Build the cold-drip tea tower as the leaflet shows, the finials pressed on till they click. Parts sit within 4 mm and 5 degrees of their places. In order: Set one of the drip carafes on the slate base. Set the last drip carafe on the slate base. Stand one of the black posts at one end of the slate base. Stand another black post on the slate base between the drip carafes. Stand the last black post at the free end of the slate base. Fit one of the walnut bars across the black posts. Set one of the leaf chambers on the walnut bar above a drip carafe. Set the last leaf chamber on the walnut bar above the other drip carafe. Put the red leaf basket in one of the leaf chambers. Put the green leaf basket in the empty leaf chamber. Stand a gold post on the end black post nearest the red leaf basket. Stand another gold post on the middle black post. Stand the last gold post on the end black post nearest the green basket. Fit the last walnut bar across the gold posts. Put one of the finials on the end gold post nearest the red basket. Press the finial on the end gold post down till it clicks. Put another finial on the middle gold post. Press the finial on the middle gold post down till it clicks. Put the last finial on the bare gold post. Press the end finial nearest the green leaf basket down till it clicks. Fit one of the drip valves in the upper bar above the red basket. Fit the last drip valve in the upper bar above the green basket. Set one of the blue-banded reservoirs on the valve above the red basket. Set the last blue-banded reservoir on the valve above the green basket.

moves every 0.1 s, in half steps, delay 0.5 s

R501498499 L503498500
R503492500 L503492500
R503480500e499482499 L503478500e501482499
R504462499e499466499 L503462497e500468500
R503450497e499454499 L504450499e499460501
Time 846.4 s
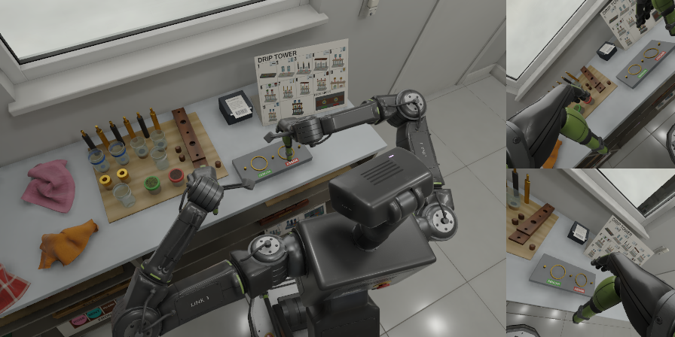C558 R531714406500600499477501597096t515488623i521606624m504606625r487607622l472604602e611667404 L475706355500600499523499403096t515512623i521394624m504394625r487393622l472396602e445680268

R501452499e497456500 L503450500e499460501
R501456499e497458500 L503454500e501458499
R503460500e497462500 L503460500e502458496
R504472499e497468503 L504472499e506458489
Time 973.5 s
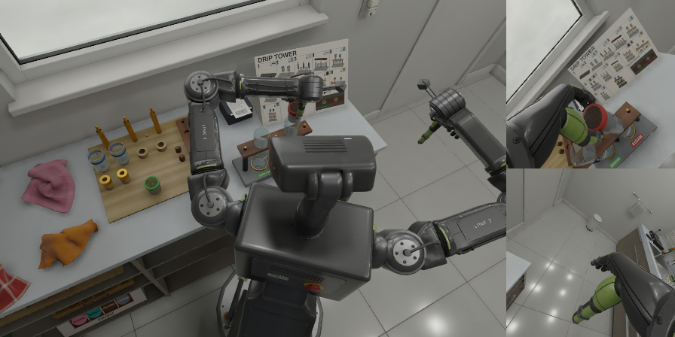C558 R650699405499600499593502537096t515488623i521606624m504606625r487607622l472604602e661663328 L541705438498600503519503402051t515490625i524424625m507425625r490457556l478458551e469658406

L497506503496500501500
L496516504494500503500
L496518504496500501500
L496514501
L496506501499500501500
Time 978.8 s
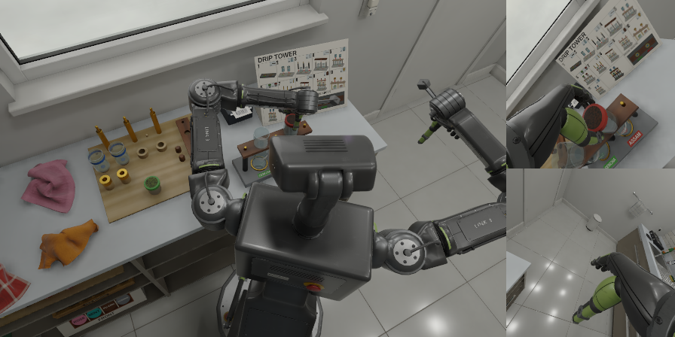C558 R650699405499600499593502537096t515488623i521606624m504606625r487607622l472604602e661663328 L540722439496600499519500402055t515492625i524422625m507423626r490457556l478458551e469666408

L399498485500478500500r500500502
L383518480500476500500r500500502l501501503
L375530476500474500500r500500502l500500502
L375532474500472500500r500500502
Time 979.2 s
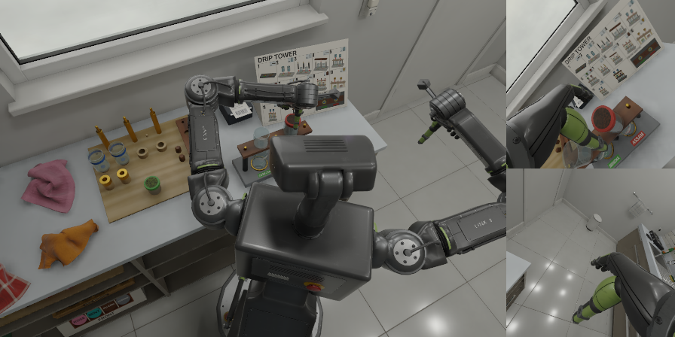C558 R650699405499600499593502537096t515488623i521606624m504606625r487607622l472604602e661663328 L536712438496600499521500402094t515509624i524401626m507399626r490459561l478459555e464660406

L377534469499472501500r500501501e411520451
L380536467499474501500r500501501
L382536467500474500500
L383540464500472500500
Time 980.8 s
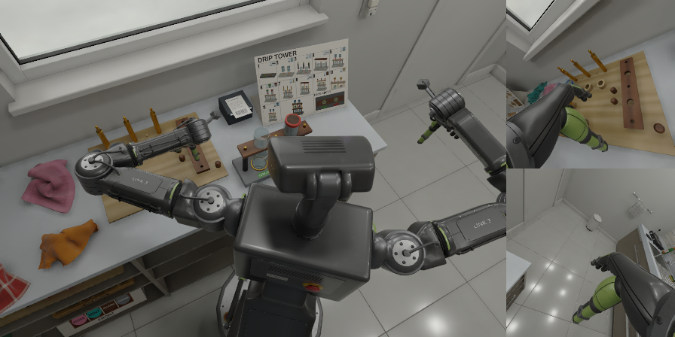C558 R649699405499600499593502537096t515488623i521606624m504606625r487607622l472604602e661663328 L442739412499600498582499442095t515508624i524398626m507398626r490460566l479461559e403680351

L466512477
hold
hold
hold
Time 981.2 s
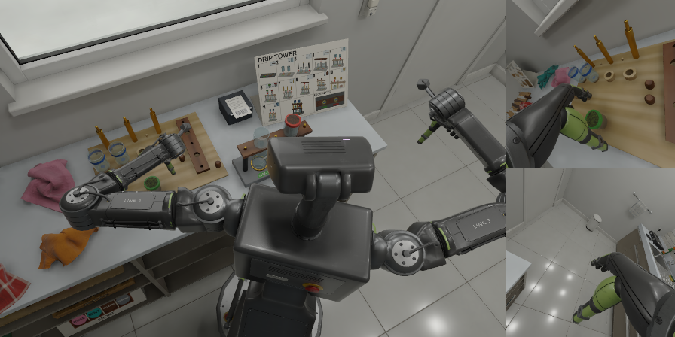C558 R649699405499600499593502537096t515488623i521606624m504606625r487607622l472604602e661663328 L418749399500600498592499461095t515508624i524398626m507398626r490460566l479461559e401682326

hold
hold
L504500499
hold
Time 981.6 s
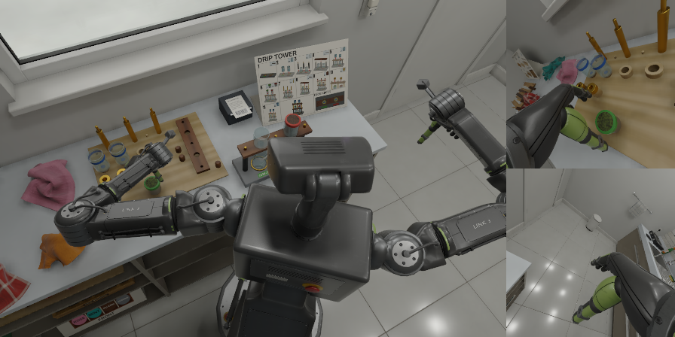C558 R649699405499600499593501537096t515488623i521606624m504606625r487607622l472604602e661663328 L411752395500600498594500467095t515508624i524398626m507398626r490460566l479461559e401682322

hold
hold
L500516497t500496500i500504500m500504500
L500536497503498500500
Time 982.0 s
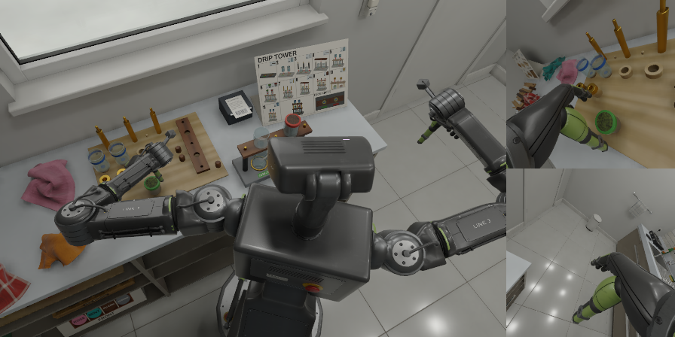C558 R649699405499600499593501537096t515488623i521606624m504606625r487607622l472604602e661663328 L411751396499600498594500467095t515508624i524398626m507398626r490460566l479461559e401682322

L500548497t500496500i500504500m500504500
L500548497t500496500i500503500m500504500
L500540497t500496500i500504500m500504500
L501526499t500496500m500505500
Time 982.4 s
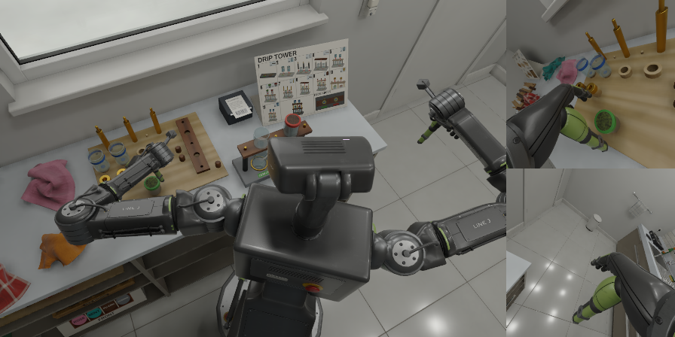C558 R649699405499600499593501537096t515488623i521606624m504606625r487607622l472604602e661663328 L412752396499600498594500467094t515508624i524398626m507398626r490460566l479461559e401682322

L501514499t500496500i500503500m500505500
L501508499t500496500i500503500m500505500
Lt500496500i500503500m500505500
Lt500496500i500503500m500505500
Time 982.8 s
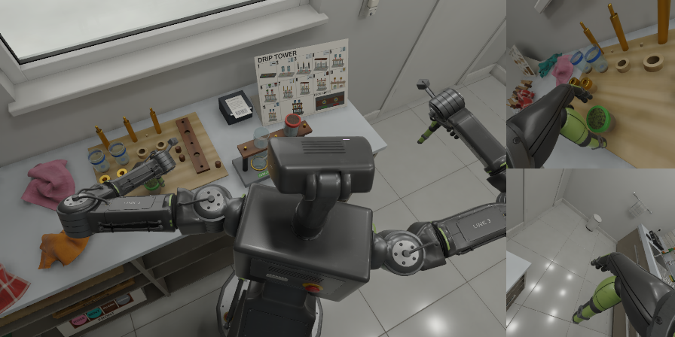C558 R649699405499600499593501537096t515488623i521606624m504606625r487607622l472604602e661663328 L412763395500600499594500467081t515501625i524405626m507405626r490460566l479461559e401682327

Lt500496500i500503500m500505500
Lt500496500i500503500m500505500
Li500503500m500505500
Lt500496500i500503500m500505500
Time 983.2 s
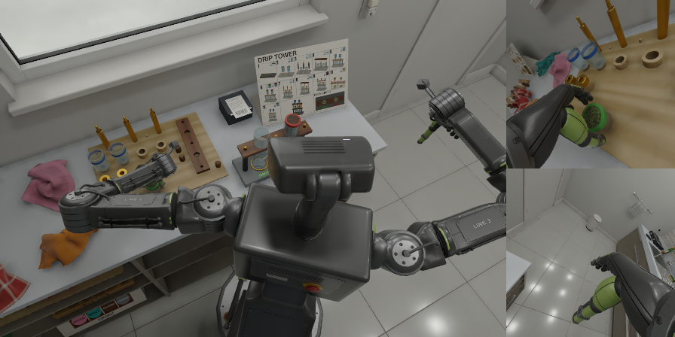C558 R649699405499600499593502537096t515488623i521606624m504606625r487607622l472604602e661663328 L412766395500600499594500467073t515497625i524408626m506410626r490460566l479461559e401682329

Li500503500m500505500
Lt500496500i500503500m500505500
Lt500496500i500504500m500505500
Lt500501500i500504500m500501500
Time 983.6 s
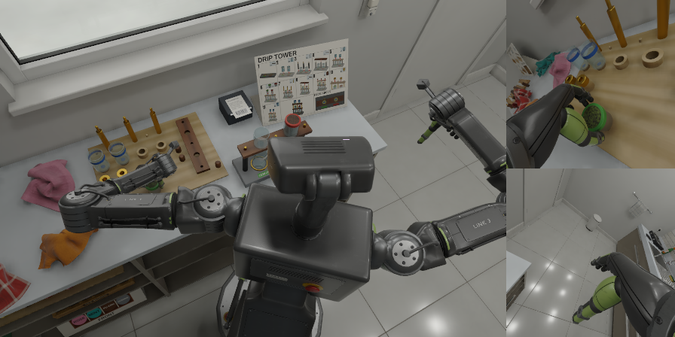C558 R649699405499600499593501537096t515488623i521606624m504606625r487607622l472604602e661663328 L412766395500600499594500467063t515492625i524412626m506417626r490460566l479461559e401682329

Li500504500
Li500504500
Li500505500
Li500505500
Li500501500m500501500
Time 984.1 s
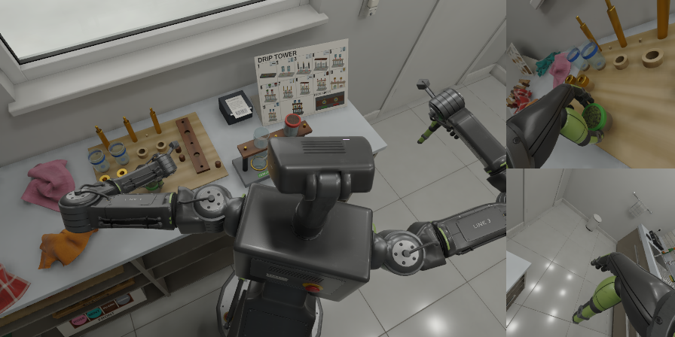C558 R649699405499600499593501537096t515488623i521606624m504606625r487607622l472604602e661663328 L412766395500600499594500467055t515489625i523417626m506421626r490460566l479461559e401682329

Lt500490499i500503499m500505498r500500499l500500499
Lt501482498i499507499m500509498r500500497l501500497
Lt501477497i499510498m500511497
Li499510498r500500497
Lt501477497i499513498m500513497r500500497l501499498
Lr500500497l501499498
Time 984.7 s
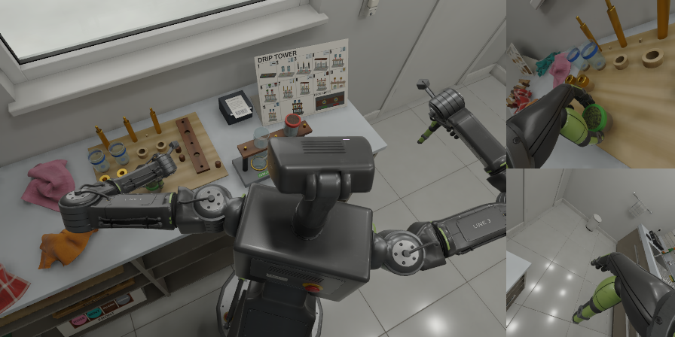C558 R649699405499600499593501537096t515488623i521606624m504606625r487607622l472604602e661663328 L412766395500600499594500467054t515491625i524422626m506422625r490460566l479461559e401682329

Lm499512497r500500497l500500498
Li499511498r500500497l500500498
L501496499
L503486500500502500500r500499497l500499498
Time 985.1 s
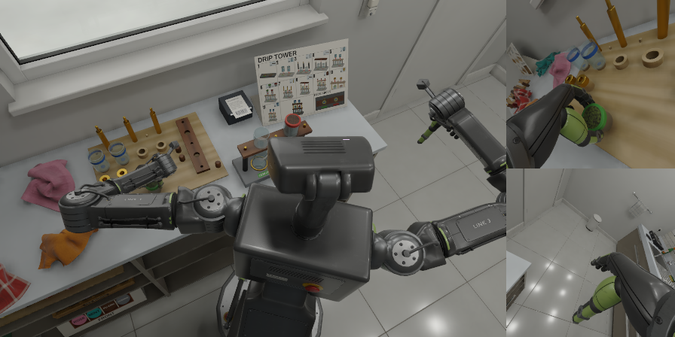C558 R649699405499600499593501537096t515488623i521606624m504606625r487607622l472604602e661663328 L412766395500600499594500467051t515489624i524423625m506423625r490460563l479461556e401682329

L508472503
L524454511500508500500
L542440522500516500500e500504500
L564432534500524500500r499499499l500499499e501506521
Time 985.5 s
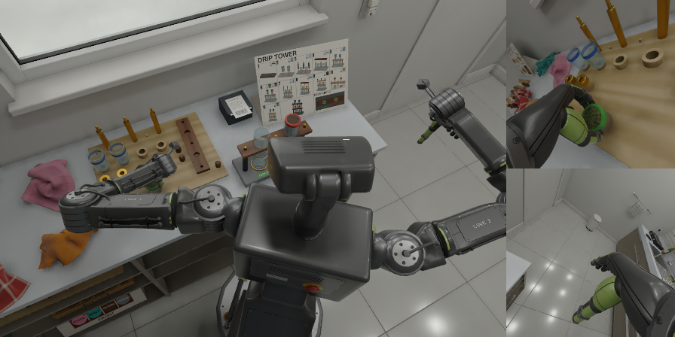C558 R649699405499600499593501537096t515488623i521606624m504606625r487607622l472604602e661663328 L412766395500600499594500467051t515489624i524423625m506424625r491460559l479460554e401682329

L580430543500528500500e501504545
L590432545500532500500
L596432545500534500500r500498499
L599432542500534500500
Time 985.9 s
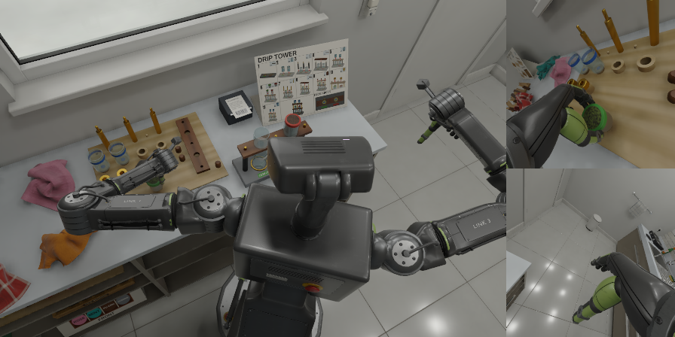C558 R649699405499600499593501537096t515488623i521606624m504606625r487607622l472604602e661663328 L415759397500600499593500463051t515489624i524424625m506424625r491459557l479460552e401681328

L600434538500534500500
L602434534500534500500
L602434531500534500500
L602434528500532500500
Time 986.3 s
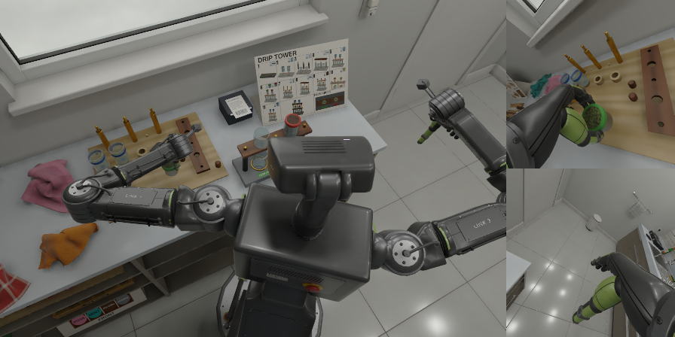C558 R649699405499600499593501537096t515488623i521606624m504606625r487607622l472604602e661663328 L433744406499600499583501444051t515489624i524424625m506424625r490458556l478459551e401682336

L605434526501532499500e545458587
L605434523501534499500
L605434520500534500500
L606440514499532499500
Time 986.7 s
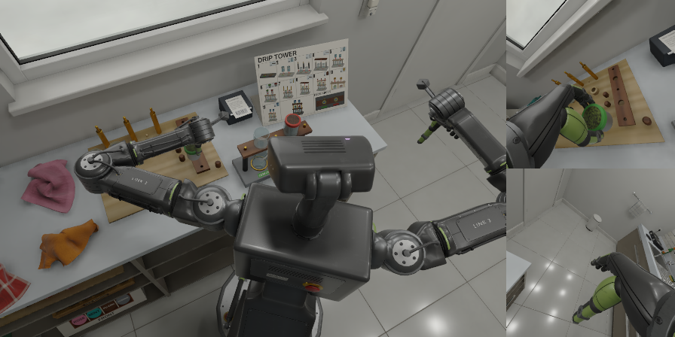C558 R649699405499600499593501537096t515488623i521606624m504606625r487607622l472604602e661663328 L454730415498600500566501425051t515489624i524424625m506424625r490457556l478459551e404679354

L607446513500532500500
L607460510501532499500
L604472507501532499500e570468552
L590486504499528499500e561478542
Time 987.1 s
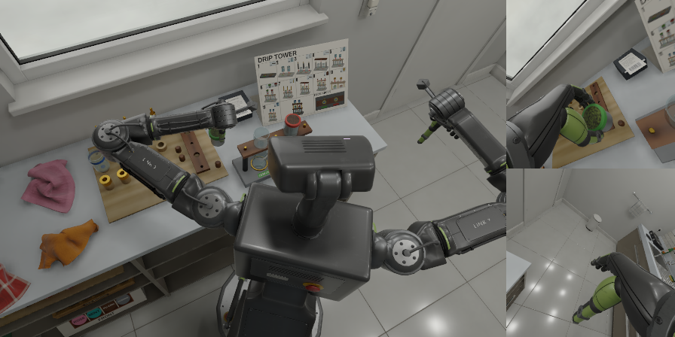C558 R650699405499600499593502537096t515488623i521606624m504606625r487607622l472604602e661663328 L477716420498600501546502411051t515489624i524424625m506424625r490457556l478459551e414670373

L572494502499522499500e551486532
L540500499501512499500
hold
hold
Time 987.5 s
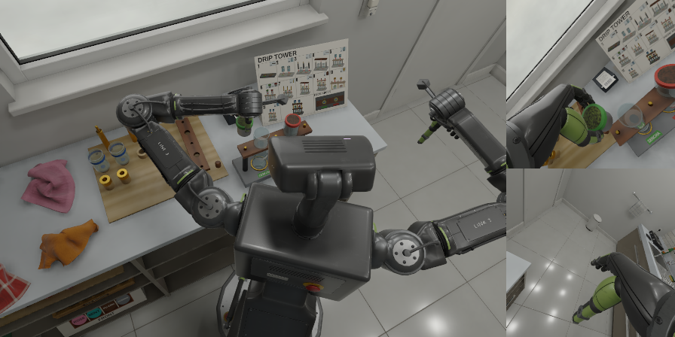C558 R650699405499600499593502537096t515488623i521606624m504606625r487607622l472604602e661663328 L500707423497600501523502403051t515489624i524424625m506424625r490457556l478459551e428662388

L496498498
hold
hold
hold
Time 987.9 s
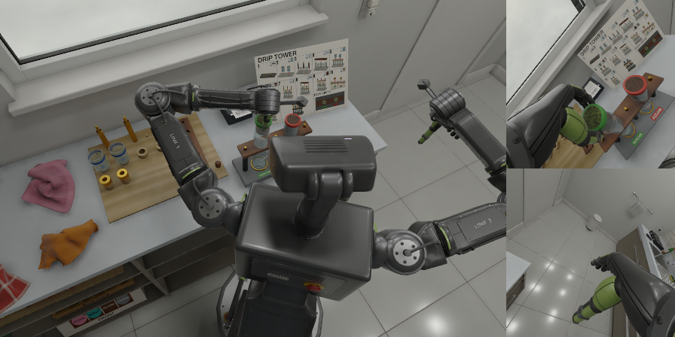C558 R650699405499600499593502537096t515488623i521606624m504606625r487607622l472604602e661663328 L513706424497600501510501401051t515489624i524424625m506424625r490457556l478459551e439658395

L496498498
hold
Lt501476496i498511498m501511497
hold
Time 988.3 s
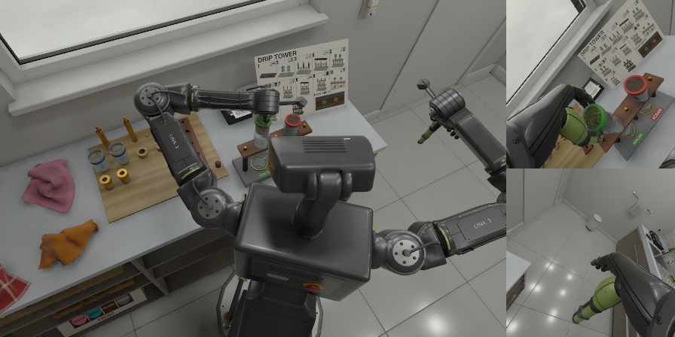C558 R650699405499600499593502537096t515488623i521606624m504606625r487607622l472604602e661663328 L513706424498600501510502401051t515489624i524424625m506424625r490457556l478459551e439658395

hold
L499506501497500500500
L497514503494500500500
L497516503496500498500
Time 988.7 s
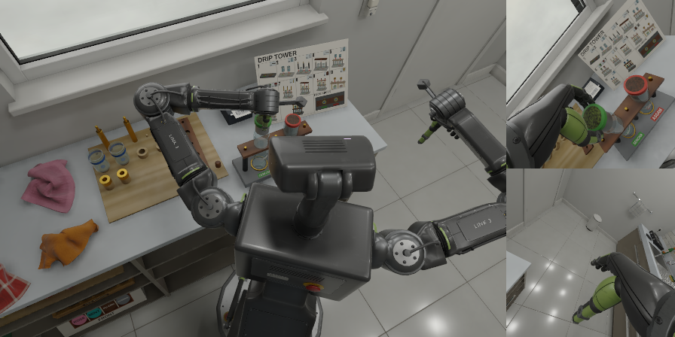C558 R650699405499600499593502537096t515488623i521606624m504606625r487607622l472604602e661663328 L513706424498600501510502401051t515489624i524424625m506424625r490457556l478459551e439658395

L497514500496500498500
hold
L499500499500500500500
L499498499
hold
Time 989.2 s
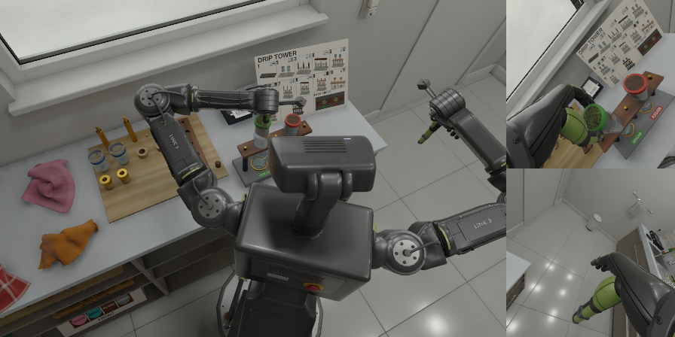C558 R650699405499600499593502537096t515488623i521606624m504606625r487607622l472604602e661663328 L512708425498600499510499401051t515489624i523423625m507424625r490457556l478459551e439659395

hold
hold
hold
hold
L499502499
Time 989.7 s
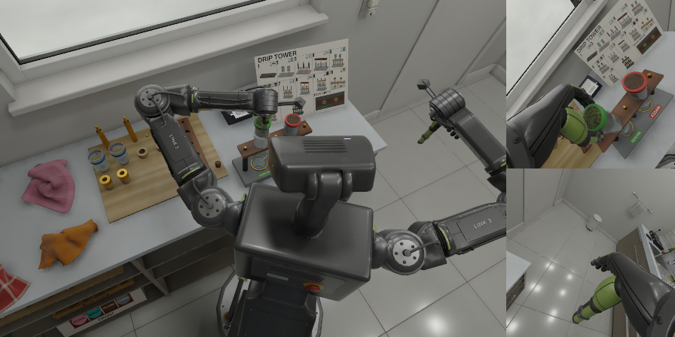C558 R650699405499600499593502537096t515488623i521606624m504606625r487607622l472604602e661663328 L512710425498600498510498401051t515489624i523423625m507424625r490457556l478459551e438660395

L497504500
L497506497
L497506497
L499508499
L499508499
L499510499
L499510499
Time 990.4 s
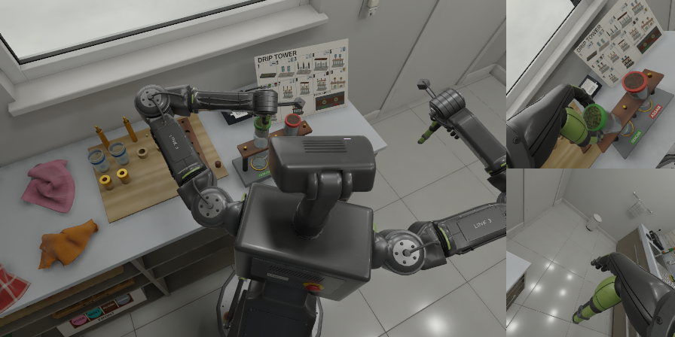C558 R650699405499600499593502537096t515488623i521606624m504606625r487607622l472604602e661663328 L512710425498600498510498401051t515489624i523423625m507424625r490457556l478459551e438661395

L499510499
L497508497
L497508497
L499510499
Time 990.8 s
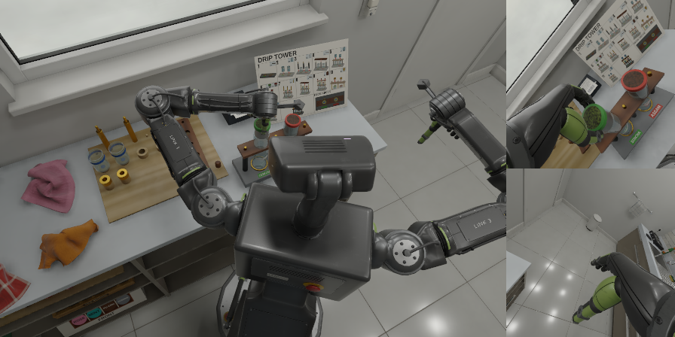C558 R650699405499600499593502537096t515488623i521606624m504606625r487607622l472604602e661663328 L512713425498600498510498401051t515489624i523423625m507424625r490457556l478459551e438662396

L499510499
L499510499
L499510499
L499510499
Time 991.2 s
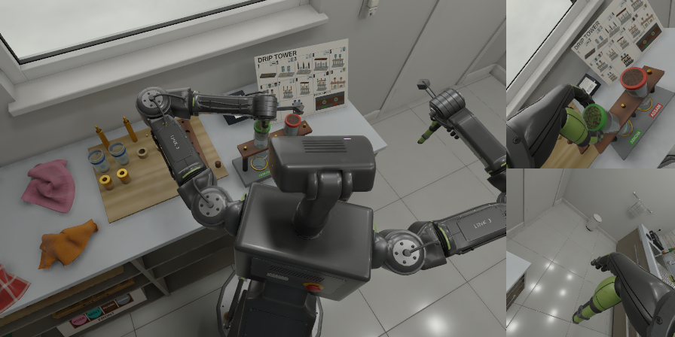C558 R650699405499600499593502537096t515488623i521606624m504606625r487607622l472604602e661663328 L512715425498600498510498401051t515489624i523423625m507424625r490457556l478459551e438663396

L497510497
L497508497
L499508499
L499510499
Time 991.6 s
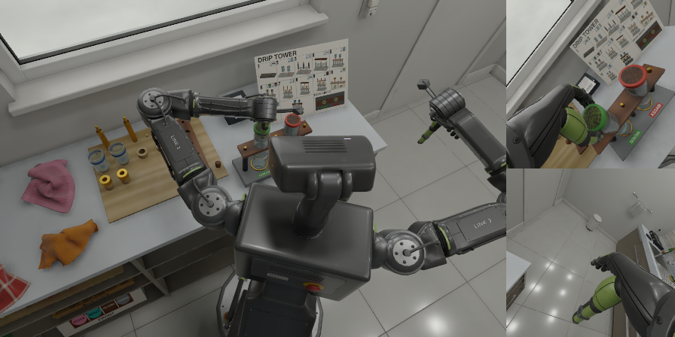C558 R650699405499600499593502537096t515488623i521606624m504606625r487607622l472604602e661663328 L512718425498600498510498401051t515489624i523423625m507424625r490457556l478459551e438665396

L499510499
L499508499
L499504499
L499502499
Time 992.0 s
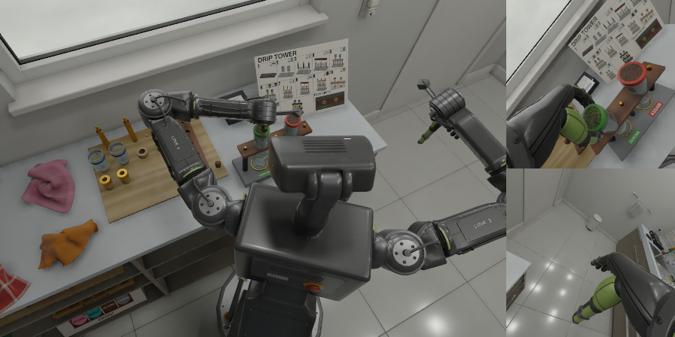C558 R650699405499600499593502537096t515488623i521606624m504606625r487607622l472604602e661663328 L512720425498600498510498401051t515489624i523423625m507424625r490457556l478459551e438666396

L497502497t502476497m499511498
hold
hold
Lt502482498i499508499m500508498
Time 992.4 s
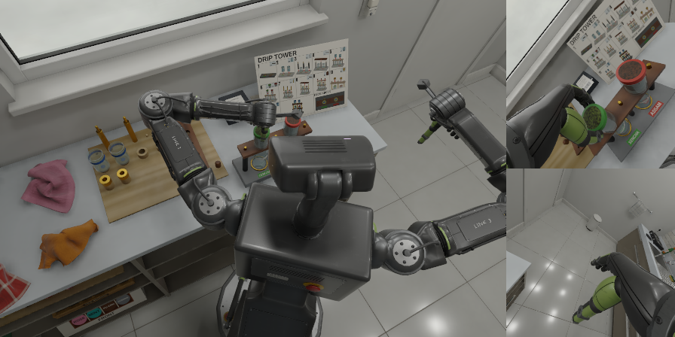C558 R650699405499600499593502537096t515488623i521606624m504606625r487607622l472604602e661663328 L512722425498600498510498401051t515489624i523423625m507424625r490457556l478459551e438667397

L499500499t500494500i500503500m500503500
L499498499t500501500i500499500m500499500
L497494497t499503500i500497500m500497500
L497486497t500504500i500495500m500495500e500484497
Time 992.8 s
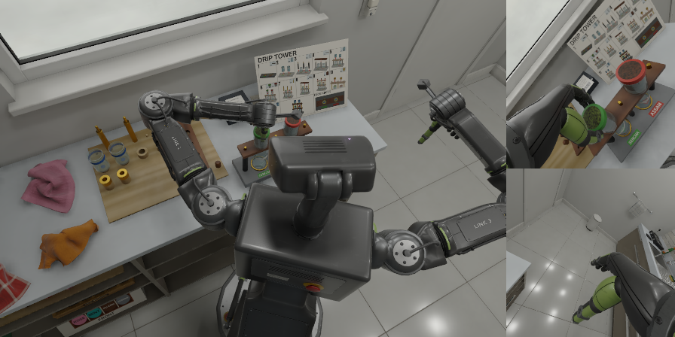C558 R650699405499600499593502537096t515488623i521606624m504606625r487607622l472604602e661663328 L512722425498600498510498400051t515489624i523423625m506424625r490457556l478459551e438667397

L497472497t500511500i500485500m500484500r500502504l500500503e499480496
L490454501500498500500t500508500i500488500m500487500r500501504l500501503
L474444507500496500500t500503500r500502507l501502506
L450452516500492500500m500498500r500500504l500501503
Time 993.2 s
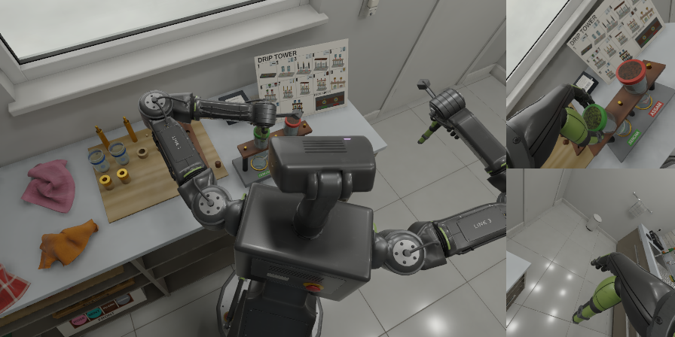C558 R650699405499600499593502537096t515488623i521606624m504606625r487607622l472604602e661663328 L512722425498600498510498401055t515491625i523422625m506422625r490457556l478459551e438667397

L425472525500488500500r500500504l500500503
L401498534500484500500r500500502l500500502
L385520541500482500500r500500502e434524444
L379530543501480501500
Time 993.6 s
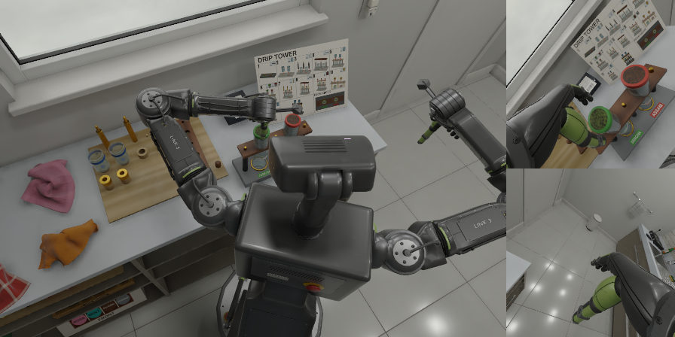C558 R650699405499600499593502537096t515488623i521606624m504606625r487607622l472604602e661663328 L511715426498600498511498401076t515500625i523409625m506409626r490458559l478459554e438664395

L379528543503480500500r500501501l500500501
L379530540503480500500r500501501
L381530542501480501500
L381530542501480501500r500500501l501501501
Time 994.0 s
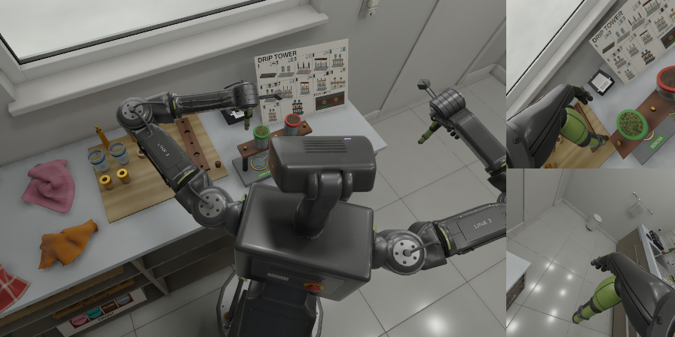C558 R650699405499600499593502537096t515488623i521606624m504606625r487607622l472604602e661663328 L490713433498600497522497403075t515498625i523408625m506408626r490459564l478460558e423666384

L381528542501480501500
L381528542503482500500
L382528543503482500500e492504483
L382528543501480501500
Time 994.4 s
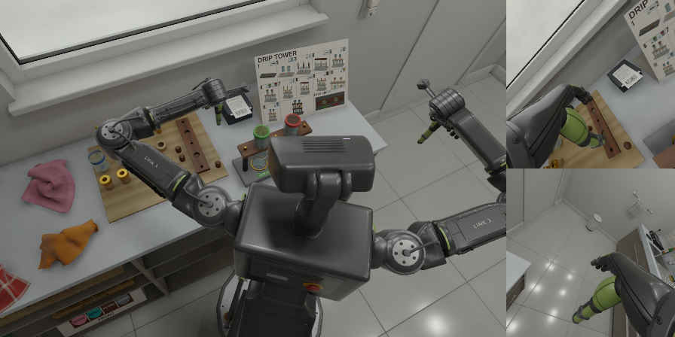C558 R650699405499600499593502537096t515488623i521606624m504606625r487607622l472604602e661663328 L468719442499600498535498406075t515498625i523408625m506408626r490460565l478460559e415671375

L382526543501480501500
L385528541501480501500
L392526539504482502500
L411520533504484502500
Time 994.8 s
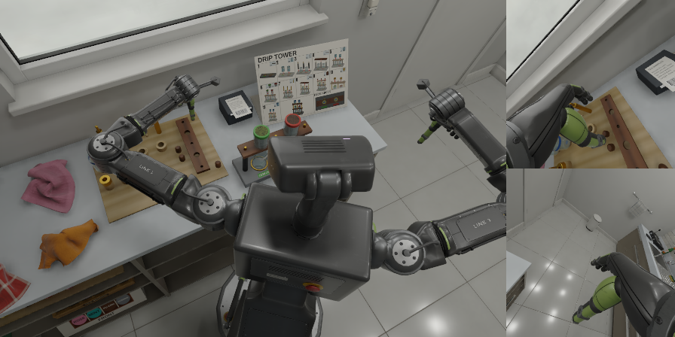C558 R649699405499600499593502537096t515488623i521606624m504606625r487607622l472604602e661663328 L442726452499600497548498412075t515498625i523408625m506408626r490460566l479461560e410675368

L431514525501488501500
L465506516501494501500
L491500505
hold
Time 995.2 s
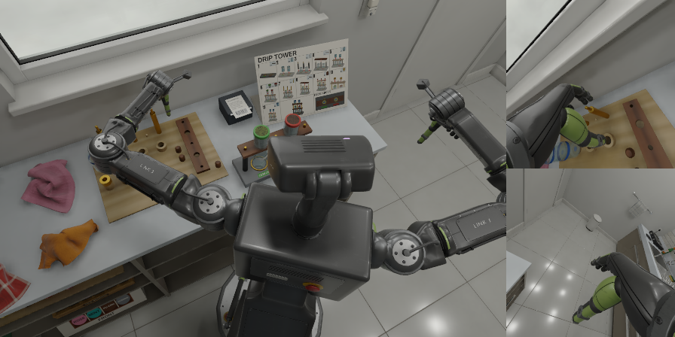C558 R649699405499600499593501537096t515488623i521606624m504606625r487607622l472604602e661663328 L417732461499600497560498420075t515498625i523408625m506408626r490460566l479461560e410676368

hold
hold
hold
L503496497
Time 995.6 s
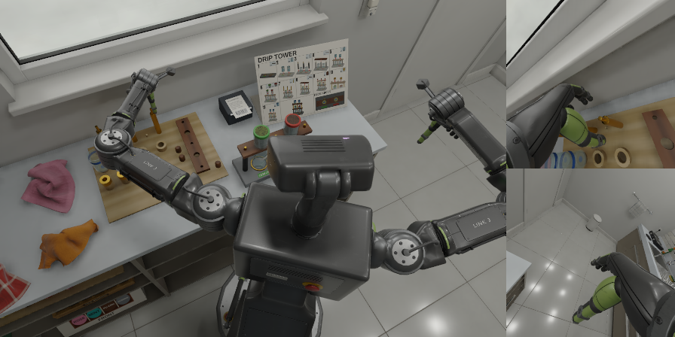C558 R649699405499600499593501537096t515488623i521606624m504606625r487607622l472604602e661663328 L404736466499600497565499424075t515498625i523408625m506408626r490460566l479461560e412677372

L506496497
hold
hold
hold
L501518499501500499500t500497500i500505500m500505500
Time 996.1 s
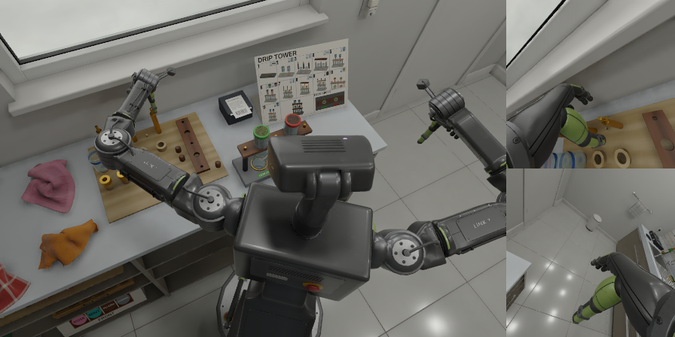C558 R649699405499600499593501537096t515488623i521606624m504606625r487607622l472604602e661663328 L404736466498600498565500424075t515498625i523408625m506408626r490460566l479461560e412677372

L501542499503500500500
L500556500t500497500i501505500e504508510
L500556500t500497500i501505500m500505500e508508512
L501546499t500497500i500505500m500505500e507506510
L502534496t500497500i500505500m500505500
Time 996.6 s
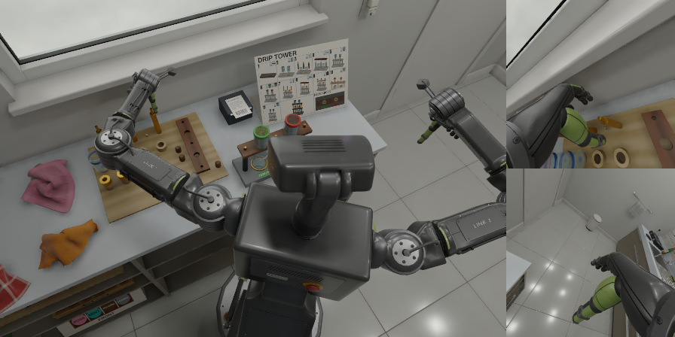C558 R649699405499600499593501537096t515488623i521606624m504606625r487607622l472604602e661663328 L405735466498600498565500424075t515498625i523408625m506408626r490460566l479461560e412677372

L501516499t500497500i500505500m500505500
L500508497t500496500i500505500m500505500
Li500505500m500506500
Lt500496500i500505500m500506500
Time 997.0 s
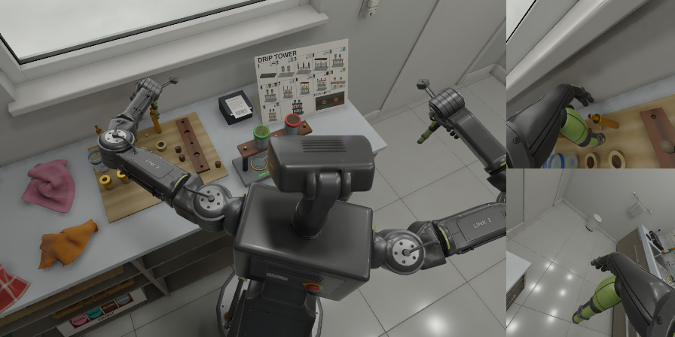C558 R649699405499600499593501537096t515488623i521606624m504606625r487607622l472604602e661663328 L405748466498600499565500424065t515494625i524415625m506415626r490460566l479461560e414680374

Lt500496500i500505500m501506500
Lt500496500i500505500m501506500
Lt500495500i500505500m500506500
Lt500495500i500505500m500506500
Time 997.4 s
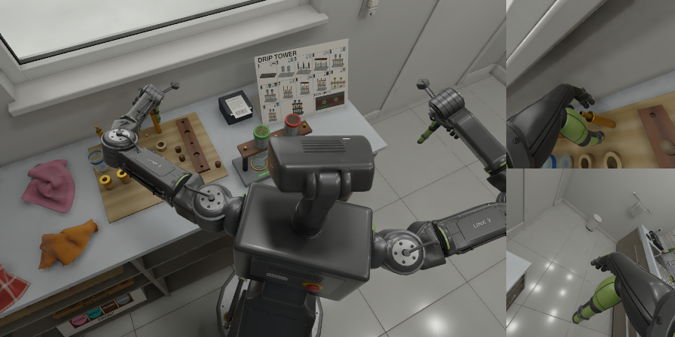C558 R649699405499600499593501537096t515488623i521606624m504606625r487607622l472604602e661663328 L405752467498600499565500424056t515491625i524421625m506420626r490460566l479461560e414680374

Lt499495500i500505500m500506500
Lt499495500i500505500m500506500
Lt500494500i500505500m500506500
Lt500494500i500505500m500506500
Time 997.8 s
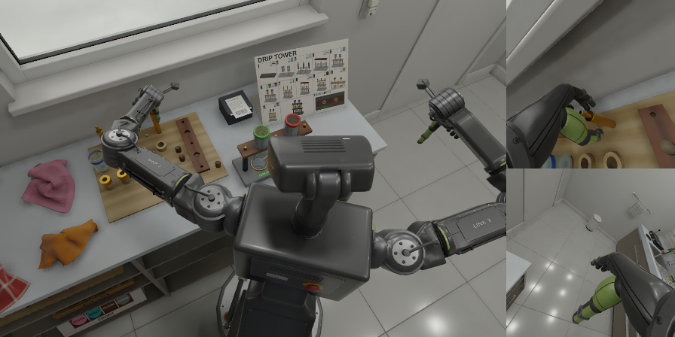C558 R649699405499600499593501537096t515488623i521606624m504606625r487607622l472604602e661663328 L405752466498600499565500424045t515487625i524427625m507427626r490460566l479461560e414680374

Lt500494500i500505500m500506500
Lt500494500i500505500m500506500
Lt500494500i500505500m500506499
Lt500498500i500505500m500502499
